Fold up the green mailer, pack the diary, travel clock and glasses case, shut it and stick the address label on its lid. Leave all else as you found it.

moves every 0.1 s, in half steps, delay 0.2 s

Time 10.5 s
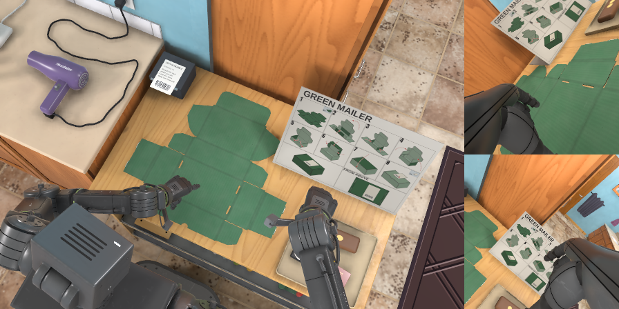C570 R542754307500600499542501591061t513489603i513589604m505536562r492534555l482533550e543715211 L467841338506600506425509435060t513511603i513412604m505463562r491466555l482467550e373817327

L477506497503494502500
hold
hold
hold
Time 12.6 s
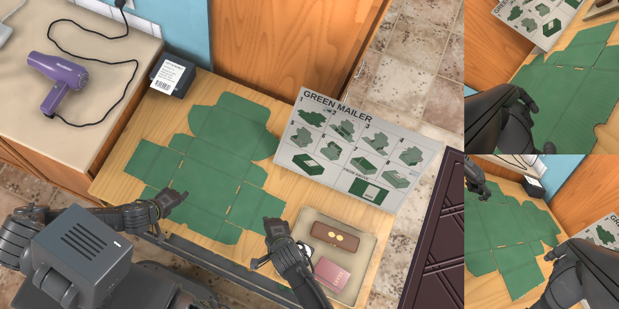C570 R525824305495600497487502599061t513489603i513589604m505536562r492534555l482533550e557754218 L460849333504599509429510430029t513489591i513432592m505463562r492466555l482467550e366821314

R441544619500470503500 L496512489
R440540624502470501500 L496510489
R440540624502470501500 L496510489
R443540623502472501500 L496510489501498498500
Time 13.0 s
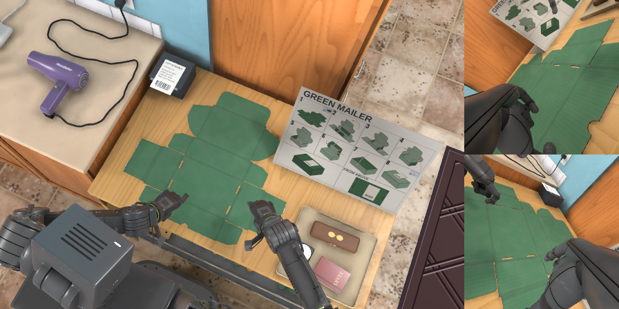C570 R517835322493600496470502595061t513489603i513589604m505536562r492534555l482533550e553785232 L460851331504599510429510430030t513490591i513432591m505463562r492466555l482467550e366821313

R443540623502472501500 L496510489
R444540622502472501500 L496510489
R446540623502472501500 L496510489
R446540623502472501500 L496510489
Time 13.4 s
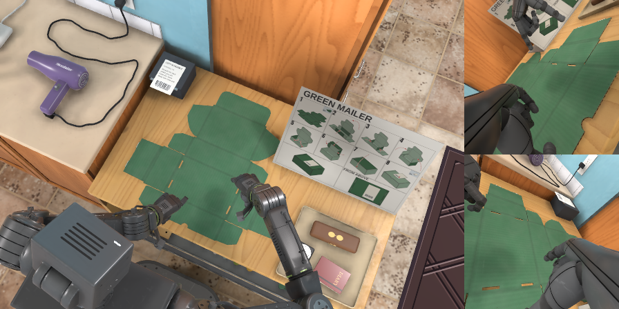C570 R507842343492600494453502588061t513489603i513589604m505536562r492534555l482533550e545799255 L459853330505599510429510430030t513490591i513432591m505463562r492466555l482467550e365821311

R448540624502472501500 L496510489
R449538616502474501500 L497510490
R465524582503482500500
R482512542
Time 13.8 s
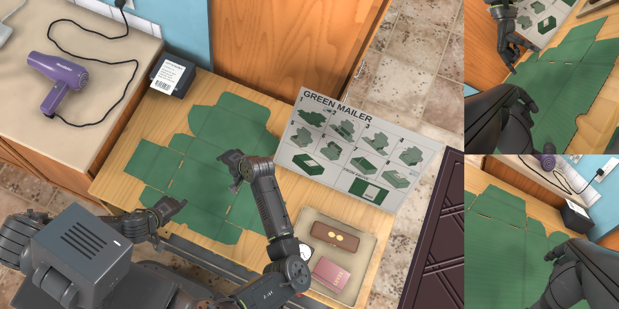C570 R498850364492599492439501579061t513489603i513589604m505536562r492534555l482533550e533802278 L459855328504599510429510430030t513490591i513432591m505463562r492466555l482467550e364821310

hold
R503496500503500500500
hold
R501498498
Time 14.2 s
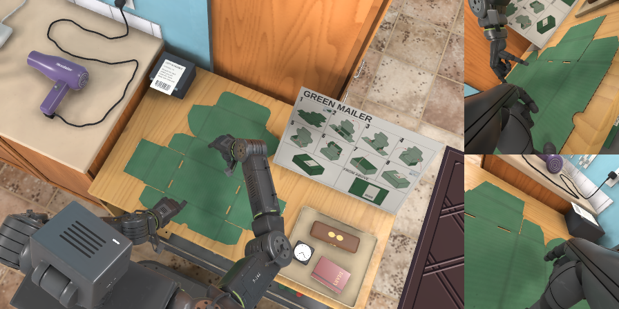C570 R494854375492599492432501573061t513489603i513589604m505536562r492534555l482533550e524800290 L458856328505599510429510430030t513490591i513432591m505463562r492466555l482467550e364822309

hold
R501516498 L502516501
R504546495 L503544505
R505564497 L505558507
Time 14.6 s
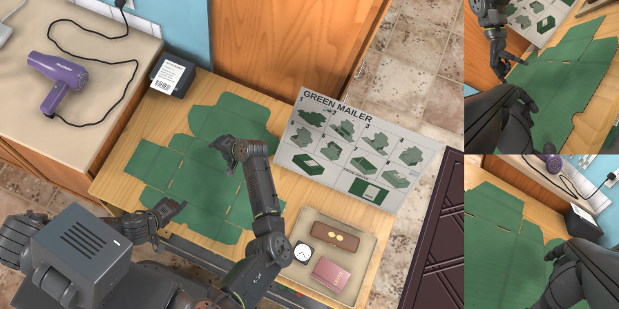C570 R494853375492599493432500573061t513489603i513589604m505536562r492534555l482533550e524800290 L459856327505599510429510430030t513490591i513432591m505463562r492466555l482467550e364822309

R502562497 L503550505
R501542498 L500530503
L498514499
hold
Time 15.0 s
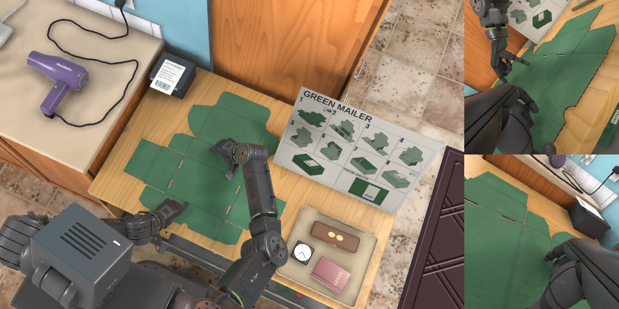C570 R495862374492599493432500573061t513489603i513589604m505536562r492534555l482533550e521802290 L459863329504599510429510430030t513490591i513432591m505463562r492466556l482467550e365822308

R501516496t500502501
Rt500503501
Lt500501500
L500502503
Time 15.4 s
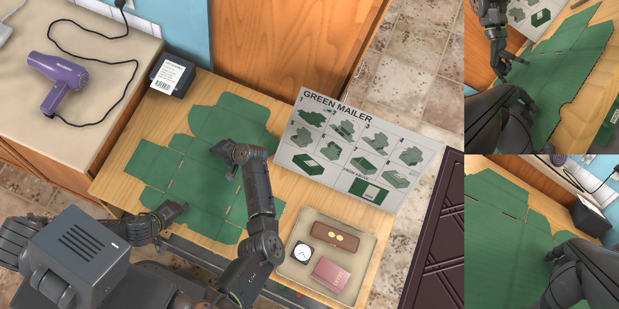C570 R494863375492599493432500573062t513488603i513589604m505536562r492534555l482533550e520802291 L459865328505599510429510430029t512489590i513432591m505463562r492466556l482467550e365822308

Rt500504501 L503502505t501502500
L504502508e503498512
Rt500505502i501500500 L506502512
L506502512
L507504513
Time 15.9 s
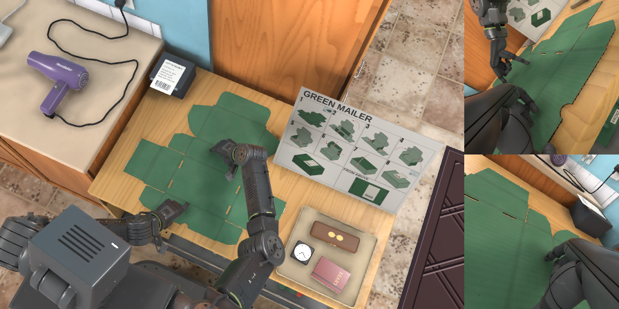C570 R494863374493599493432500573063t512487602i512589604m505536562r492534555l482533550e520802291 L460865329505599510429510430031t513491591i513432591m505463562r492466556l482467550e365822308

Rt500506502 L506504512
hold
Rt500506502 L502502507t499499500
Rt500506502 L502494507t499498500
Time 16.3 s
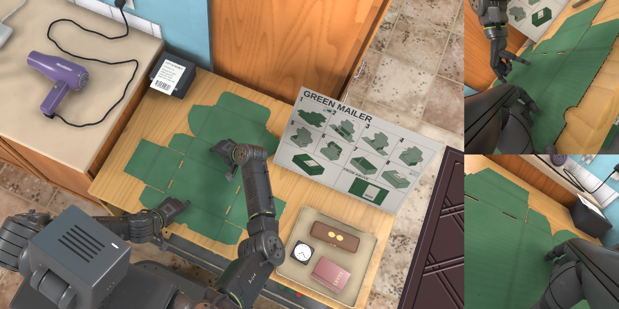C570 R494863374493599493432500573062t513488603i513590603m505536562r492534555l482533550e520802291 L460865330504599510429510430032t514492591i513432591m505463562r492466556l482467550e366822310

Ri501499500 L502482507504500498500
Ri501498500 L502460507512500494500
Rt500507502i501497501 L503440505517500491500t498496499
Ri501495501 L505428509521500489500t497496498
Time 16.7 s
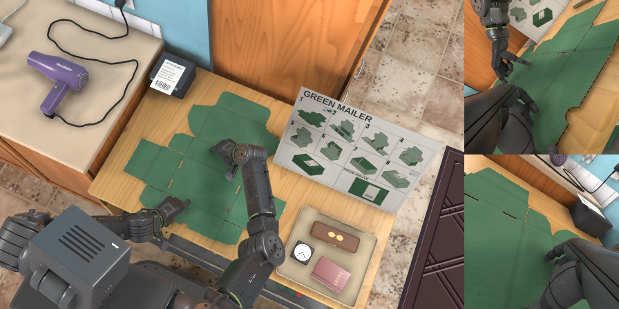C570 R494863374493599493432500573062t513488603i513590603m505536562r492534555l482533550e520802291 L460863331505599511430511430033t515493592i513432591m505463562r492466556l482467550e366822311

Ri501494502 L507422513523500490500t497495498
Ri501492502 L509420520519500492500t497495498
Rt501508502i501490503 L513420526515500494500t496494498
Ri501488504 L515422532t496494497e524508496
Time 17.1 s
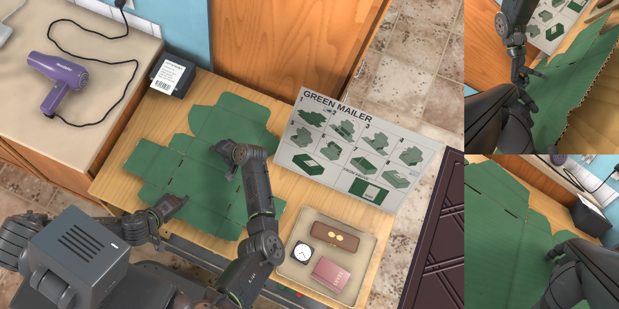C570 R494863375493599493432500574062t512488603i513589603m505536562r492534555l482533550e520802291 L461851332510597522430523432032t514492592i513432591m505463562r492466556l482467550e365822310

Rt501509503i501487504 L519424538e535516482
Ri501487503 L521428545e548522472
Rt501510503 L521432547e557522473
L523436551e565520475
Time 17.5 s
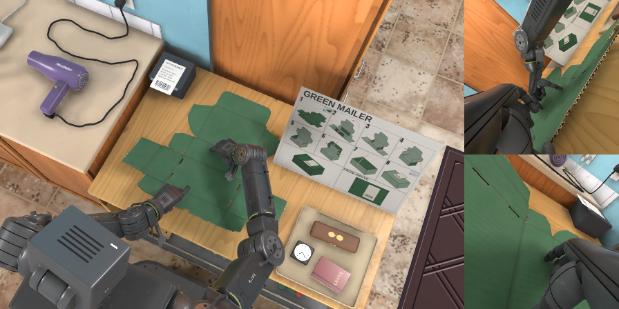C570 R494862375492600493432500574062t512488603i512588604m505536562r492534555l482533550e520802291 L463838336512596526431527433029t512489590i513432591m505463562r492466556l482467550e368823309

L523446549e567518474
Rt502510503i502488503 L511478524t499499499e543516455
L497514495t499500500e509512433
L485550468t500501500e471508424
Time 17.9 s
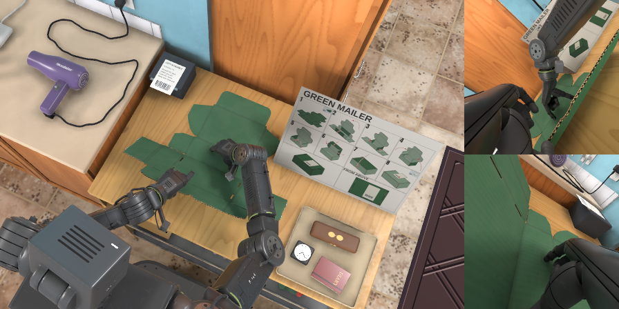C570 R494862375492599494432499573061t512488603i512587604m505536562r492534555l482533550e520802291 L467827344512596526431527433027t511487590i513432591m505463562r492466556l482467550e378826305

Rt501511503 L481570457t500502500
L479584455500500500500
L481590460497500500500t500501500
Rt502511503 L483594466495500503500
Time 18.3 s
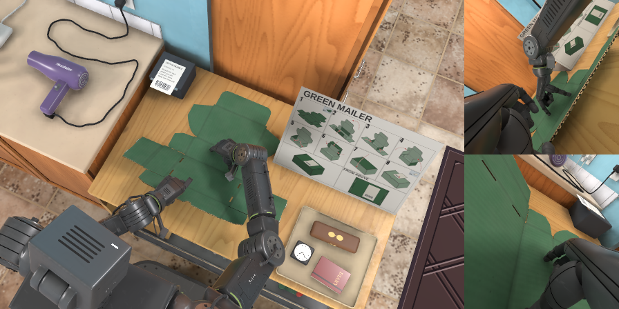C570 R494862375492599494432500574060t512489603i513587604m505536562r492534555l482533550e520802291 L464834338512596526431527433029t512489590i513432591m505463562r492466556l482467550e377828294

L485592470492500504500
L487584472488500506500
L485568473484500508500
L491544480
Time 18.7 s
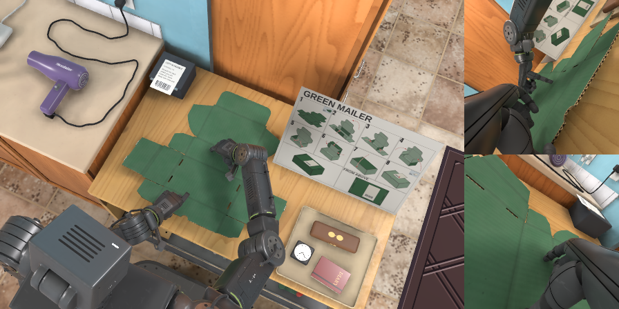C570 R494862375492599493432500573061t513489603i513587604m505536562r492534555l482533550e520802291 L461850332511597523431524432030t513490591i513432591m505463562r492466556l482467550e370826286

Lt501500500
Rt501512503 L498508496
hold
Ri500488502
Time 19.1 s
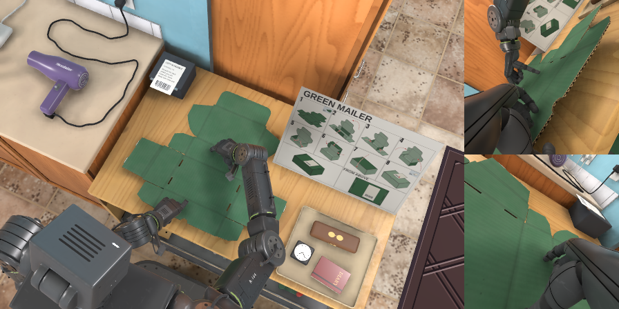C570 R495862375492599494432499573061t513489603i514587604m505536562r492534555l482533550e520802291 L460857329508598517430518431030t512490591i513432591m505463562r492466556l482467550e368826284

Rt500512503
hold
Ri500488503
Rt500513504 L502500501
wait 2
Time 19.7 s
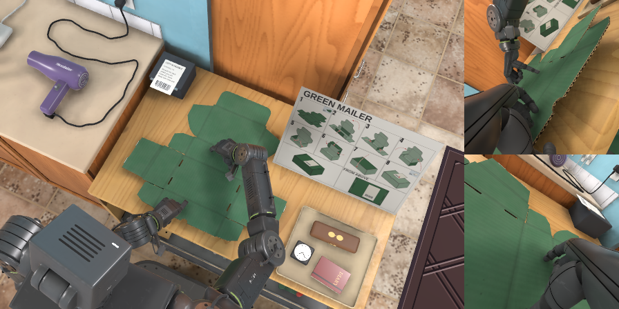C570 R494862375492599493432500573061t513489603i513587604m505536562r492534555l482533550e520802291 L459857329508598517430517431030t513490591i513432591m505463562r492466556l482467550e368826284

R501498496 L499460504497500500500t500501500i500499500
R499480494i499488503 L493424515t501506505i500493506
R500462497 L472412545492500504500t500510511i500488513e498500554
R498448496 L452430574487502507500t500513512i500487512
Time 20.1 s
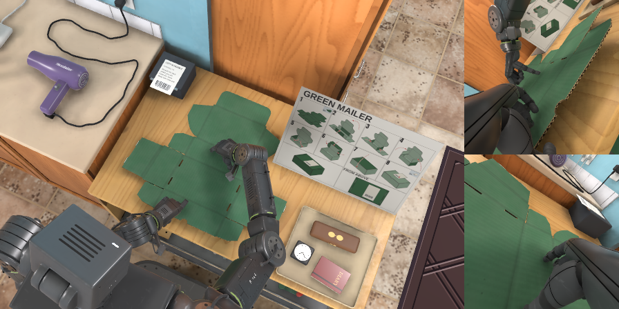C570 R495862374492599493432500573055t513492604i513584605m505536562r492534555l482533550e520802291 L459854329508598516430517431031t513490591i513431592m505463562r492466556l482467550e368826284

R495448481501504498500t500493498i500508498 L434446593483502509500t498515507i500489506
R490456464501508498500t500490497i501512497 L431454603481500508500t500510502i500493500
R483470441502512497500t500490497i501511497 L441458607484500508500e470466619
R480478423504516495500i500506498 L460462609487502507500t500502500e469450636
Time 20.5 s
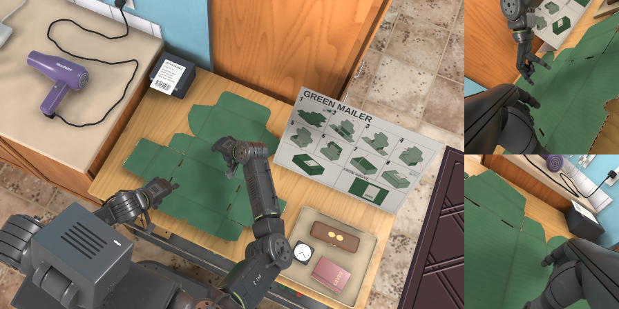C570 R494854373493600493433500574048t513497605i512580606m505536562r492534555l482533550e524801289 L452843341504600509429509430056t512507604i512414605m505463562r492466556l482467550e367825295

R477486410505518494500 L493470612e483440647
R475488406505518494500 L522480617496504502500e504436641
R475490406505518494500 L544486619501504498500e522436630
R475492409504518495500 L553486621504506498500e542448605
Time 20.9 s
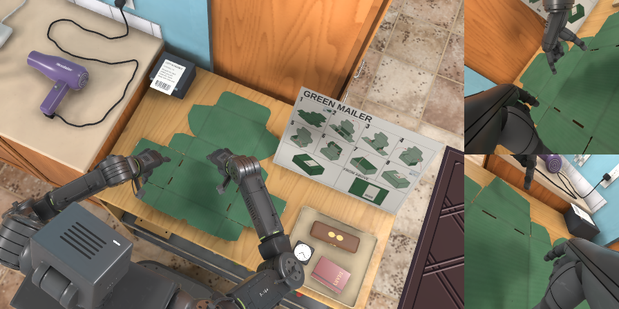C570 R491851361496600497440500580060t513490603i513589604m505536562r492534555l482533550e531804277 L447837360500600501428501430061t512511603i512411604m505463562r492466556l482467550e362818316

R480506423504516495500 L555486620505506497500e558462582
R484524439502512497500e504512450 L557486619505506497500
R491546463 L557488619505506497500
R495558481 L557490619505506497500
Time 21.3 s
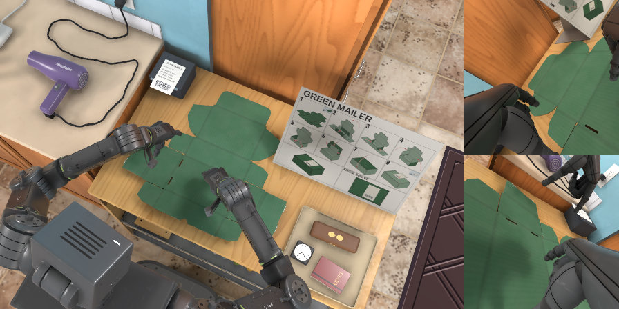C570 R487850347499600500449500586060t513490603i513589604m505536562r492534555l482533550e535807263 L455835381501600502426502433061t512510603i512411604m505463562r492466556l482467550e368809335

R498556493 L557500619
R500546497 L556512616504504498500
R498538499 L556526613
R498532499 L553536603
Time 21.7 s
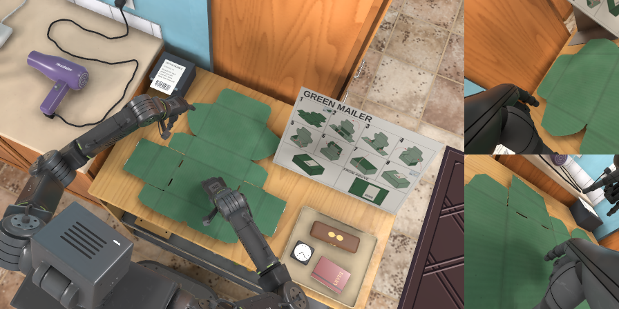C570 R486859344500600500450500587060t513490603i513589604m505536562r492534555l482533550e534810259 L465834401502600503424503435061t512510603i512411604m505463562r492466556l482467550e381804345

R498522499 L535530571
L520518536
R501516496t500501501
Ri501500500
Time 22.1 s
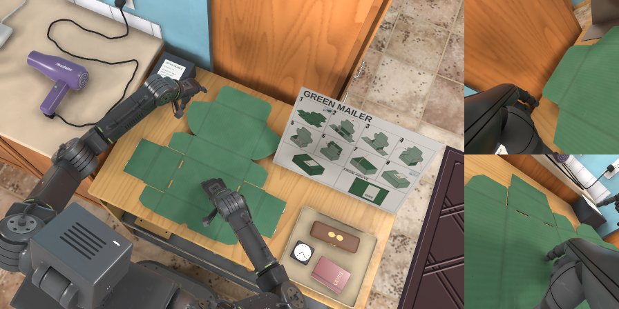C570 R486862344500600500450500587062t513488603i512589604m505536562r492534555l482533550e532811259 L472838417502600503423504436061t512510603i512411604m505463562r492466556l482467550e398796351

Rt500502501
hold
R501516496
Rt500503501
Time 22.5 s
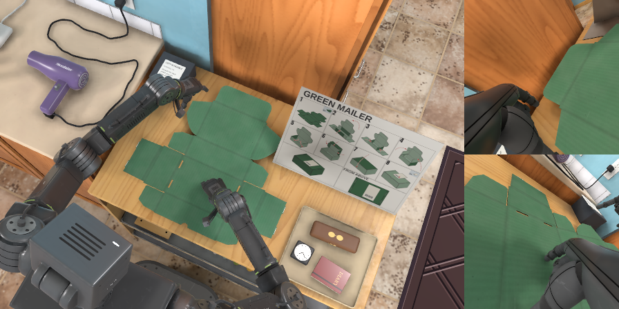C570 R486863344500600500450500587062t513488603i512589603m505536562r492534555l482533550e532811259 L473839418502600504423505436061t512510603i512411604m505463562r492466556l482467550e400796351

Ri502500500
Ri502499500
Ri502498501
Rt500504501i502496502
Ri502494502
Ri502493502
Rt500505501i502492502
Ri502491503
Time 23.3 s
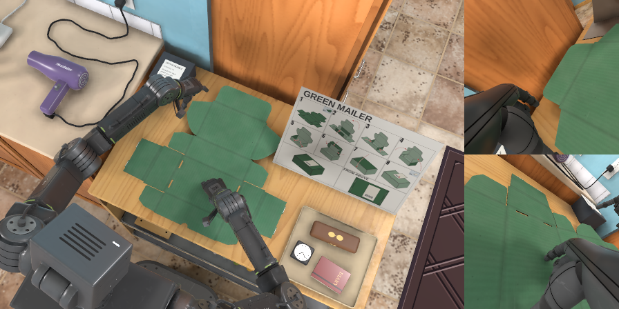C570 R486862344500600500451500587062t513488603i513589603m505536562r492534555l482533550e532811259 L473839418502600505423505436061t512510603i512411604m505463562r492466556l482467550e400796351

Ri502490503
Rt500506501i502488503
Rt500506501i502487503
Rt500507501
hold
hold
Rt499506501
hold
hold
Rt499506501
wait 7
Ri501487503
L500512500
Rt498506501 L499548504496500502500
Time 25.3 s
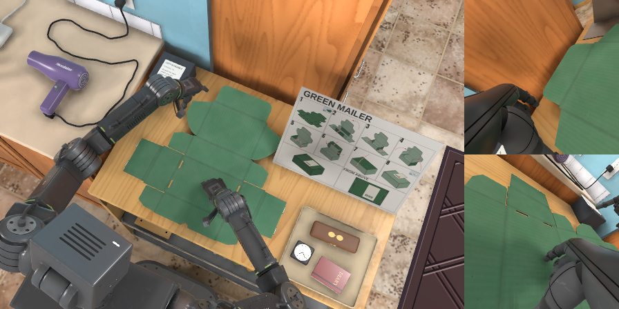C570 R486862344500600500451500587062t513488602i513588604m505536562r492534555l482533550e532811259 L473839418502600505423505436061t512510603i512411604m505463562r492466556l482467550e400796351

L499584507493500505500
L499608507493502505500
L500608503
L498582493
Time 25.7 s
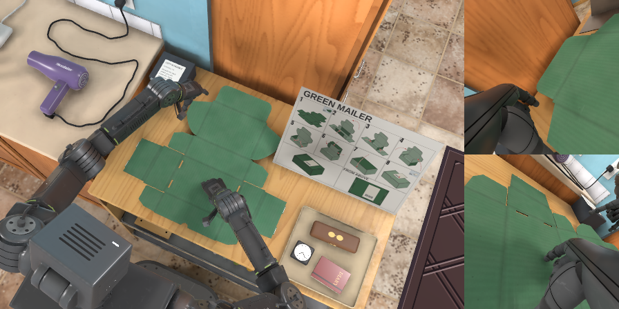C570 R486862344500600500450500587062t512488602i513588604m505536562r492534555l482533550e532811259 L473848419501600502423502436061t512510603i512411604m505463562r492466556l482467550e403796350

L493542487
L491490483507500498500
L489452481511502496500i501501501
L487430477513506493500i502503502
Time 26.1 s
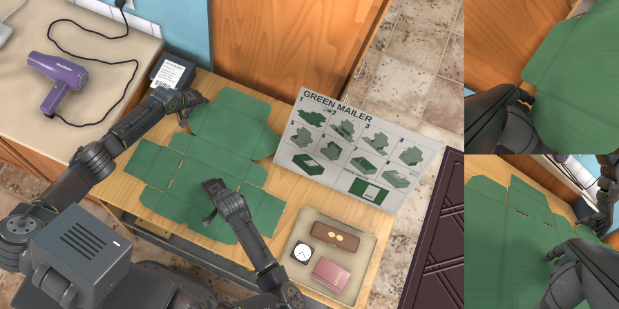C570 R486862344500600500450500587062t513488602i513588604m505536562r492534555l482533550e532811259 L473860418500600501423501436062t512510603i511409602m505463562r492466556l482467550e410796348

L484422475512512494500i502506503
L478422473512522497500i503508503
L475422470511532499500i503507503
L467420464511540499500i503507503
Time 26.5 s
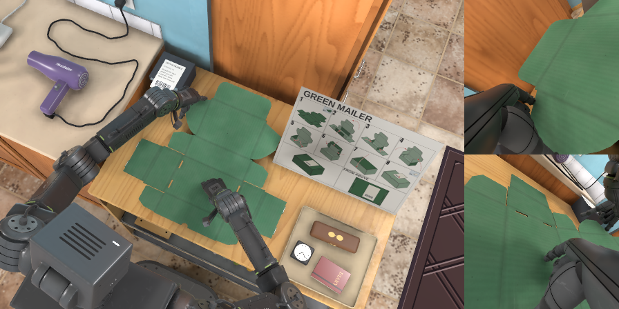C570 R486862344500600500450500587062t513488602i513588604m505536562r492534555l482533550e532811259 L471849415504600509421508439063t512510603i511407602m505463562r492466556l482467550e398801347

L462420455510546500500i503507503e420482511
L458420444510548503500i503508503e417478511
L455426434508548506500i503509503
L453436424505548507500
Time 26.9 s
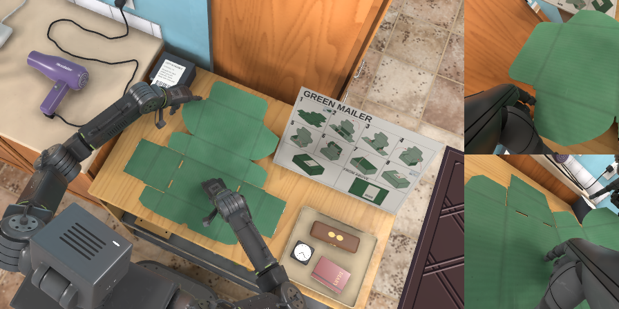C570 R486862344500600500450499587062t513488602i513588604m505536562r492534555l482533550e532811259 L465835410507599515410513459062t512510603i512408603m505463562r492466556l482467550e386800348

L449446419505548507500i503508503
L447460412505550507500
L447474409505550509500
L446490407503550510500i504508502
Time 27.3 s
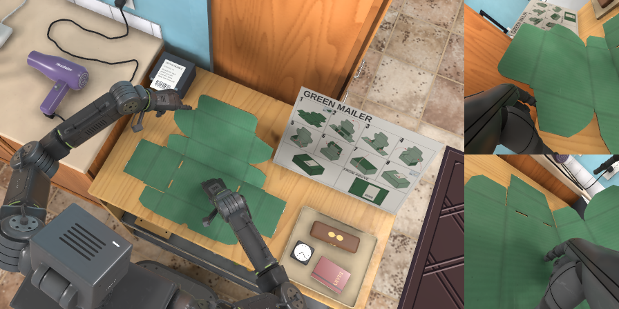C570 R486862344500600500450499587062t512488602i513588604m505536562r492534555l482533550e532811259 L458823398509598518402512485061t512510603i512411604m505463562r492466556l482467550e372797349

L450502409500546513500
L460506425499538512500
Ri502488503 L476504453497524508500i501501500
L505500504497500500500
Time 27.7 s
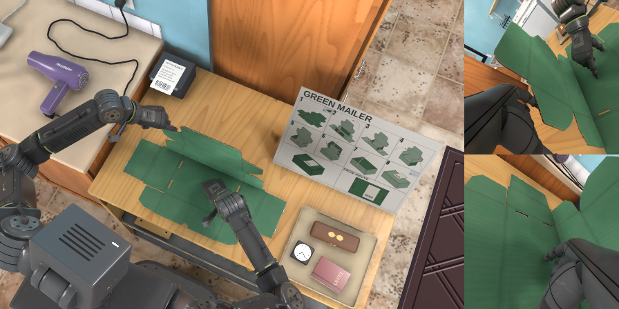C570 R486862344500600500450499587062t512488602i513588604m505536562r492534555l482533550e532811259 L449821383509598519401507512058t512510603i515417605m505463562r492466556l482467550e360794346

L528498548498478496500i500502501
Rt499506501 L545502579498462493500
L550510588496456492500i499503501
L553520588495452493500
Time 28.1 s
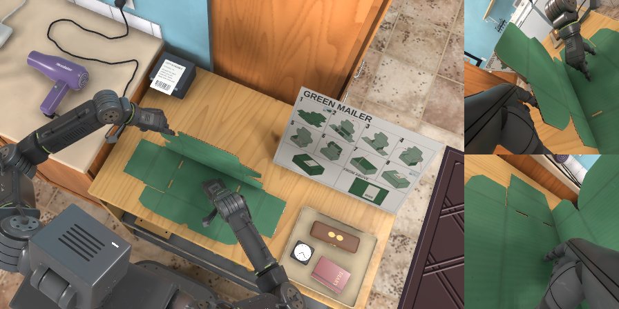C570 R486862344500600500451499587062t512488602i513588604m505536562r492534555l482533550e532811259 L449821385509598518401507511057t512510603i515418606m505463562r492466556l482467550e359794346

L553532585495452493500i498502500
L552546579495452493500
L551558574495454493500i499499500
L548568566495454496500
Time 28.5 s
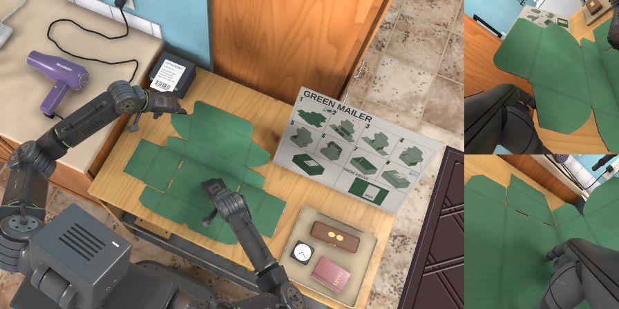C570 R486862344500600500451499587062t513488602i513588604m505536562r492534555l482533550e532811259 L458825399508598516402510483056t512510603i513421606m505463562r492466556l482467550e371796349

R501510496 L542568553495458496500
R501488496 L527550534498470499500i501499500
R512470494500504500500
R550466486500512500500 L504508501i502499500
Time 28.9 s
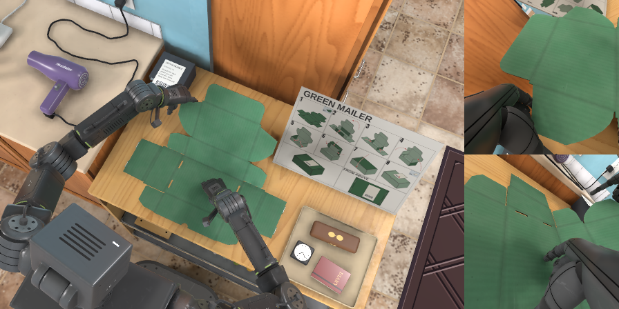C570 R486862344500600500450500587061t513488602i513587604m505536562r492534555l482533550e532811259 L466836410507599513410512459057t512510603i512419606m505463562r492466556l482467550e383799349

R585472476500520500500t501499501i499502500 Li501499499
R613484467500526500500t501497501i498510498 Li500495499
R623490467500528500500t501497500i498511497 Li499493498
R624494468500528500500
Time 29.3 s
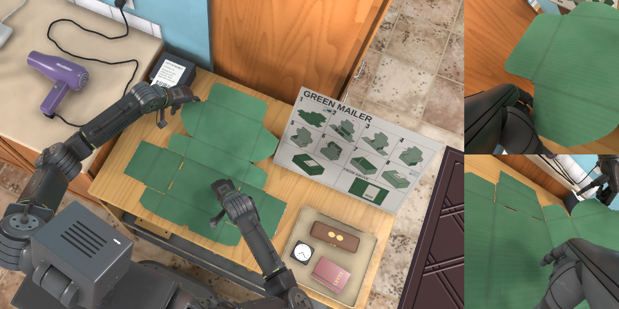C570 R495858342500600500457500590053t512492603i514579607m505536562r492534555l482533550e536808255 L467838411506599514411512455057t512510603i513418606m505463562r492466556l482467550e386800348

R623494470500528500500t500499500 Li500498499
R622494469500528500500t500499500 Li500498499
R613500470498526499500i500502499 Li500497499
R583520476500518497500 Li500497499
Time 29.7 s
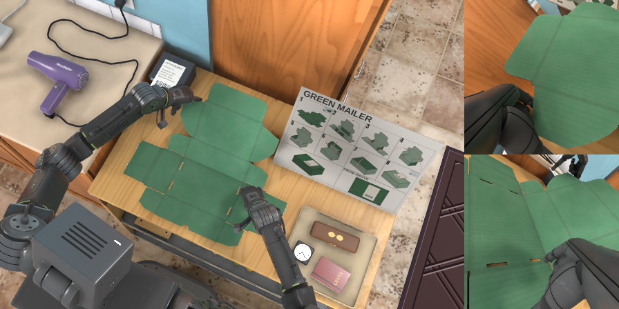C570 R516857336499600500473500596059t512490603i512587605m505536562r492534555l482533550e544801245 L467838411506599514411512455060t512510603i513413605m505463562r492466556l482467550e386800348

R547542486500512497500
R518548494
R504540498500502500500
R500524497
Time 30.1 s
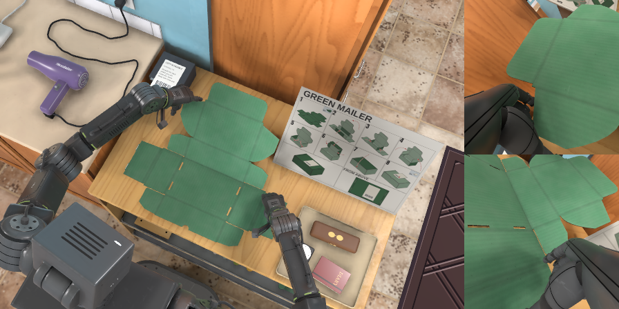C570 R530860333500600500483500599059t512489603i512585605m505536562r492534555l482533550e547797239 L467838411506599514411512455061t512510603i512411604m505463562r492466556l482467550e386800348

Ri500504499
Ri501505499
Rt501502501
Ri501504499
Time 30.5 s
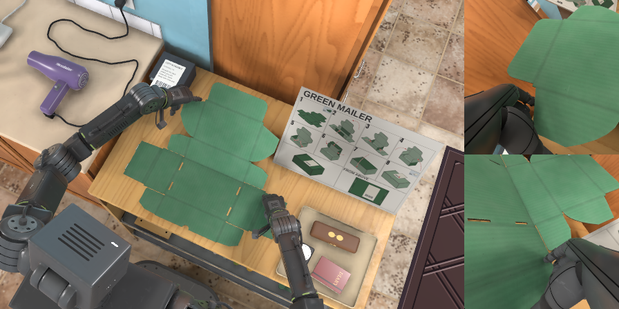C570 R530862333500600501483499599061t512488603i512587605m505536562r492534555l482533550e546798239 L466838411506599514411512455061t512510603i512411604m505463562r492466556l482467550e386800348

Ri501504499
L492480488502510501500
Rt501502501i501504499 L476454469503526502500
L461434449508540503500i501501500
Rt500503501i501504498 L454430436508546503500
